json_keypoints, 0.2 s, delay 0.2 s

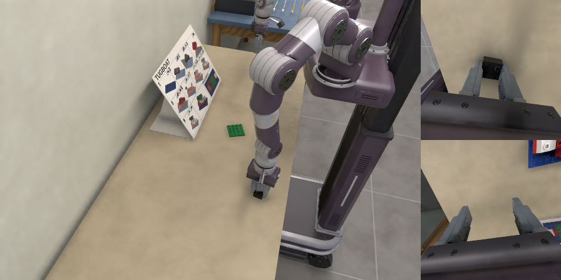R 351 -366 133, -1 1 -100, 0 100 1, 72. L 204 379 21, 0 -1 -100, 98 -19 0, 31. Base. Camera 195 1092 954, 18 -68 -71, -96 -27 2
{"right": {"points": [352.1, -366.7, 252.8, 351.6, -412.1, 132.5, 351.3, -319.7, 133.1]}, "left": {"points": [204.8, 380.4, 141.2, 229.1, 374.5, 21.1, 179.3, 384.2, 21.3]}, "base": [0.0, 0.0, 0.000]}

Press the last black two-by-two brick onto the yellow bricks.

{"right": {"points": [352.4, -366.4, 252.8, 351.8, -411.9, 132.5, 351.5, -319.4, 133.1]}, "left": {"points": [204.3, 379.1, 158.2, 223.1, 374.2, 38.2, 184.4, 381.8, 38.3]}}
